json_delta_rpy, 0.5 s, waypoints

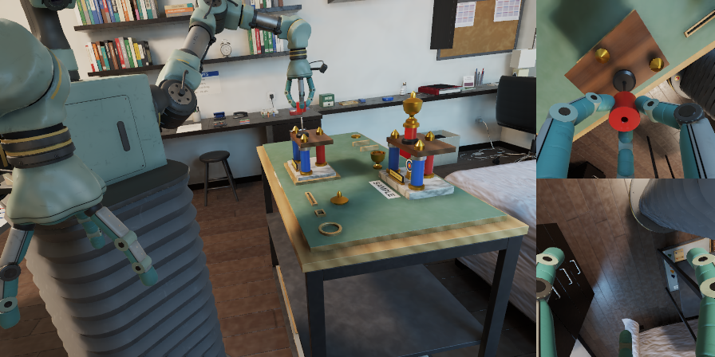R 354 -147 234, 0 0 -100, 0 100 0, 142, tips 0 -82 147, 71 41 147, -71 41 147. L 90 707 283, 0 0 -100, 64 -77 0, 28, tips 0 21 146, 20 -11 146, -20 -12 146. Base. Camera 749 -233 463, -63 69 -37, 76 64 -10

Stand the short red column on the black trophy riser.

{"right": {"position": {"x": 0.4, "y": 0.1, "z": -0.2}}, "left": {"position": {"x": -2.8, "y": 3.4, "z": -10.4}, "rotation": {"roll": 0.3, "pitch": 0.0, "yaw": -0.1}, "grip": 0.09, "thumb": {"thumb_x": 0.0, "thumb_y": -10.3, "thumb_z": -4.2}, "index": {"index_x": -13.1, "index_y": 7.3, "index_z": -6.1}, "middle": {"middle_x": 12.9, "middle_y": 7.3, "middle_z": -6.1}}, "base": {"forward": 0.1, "left": -0.1, "turn_left": 0.0}}
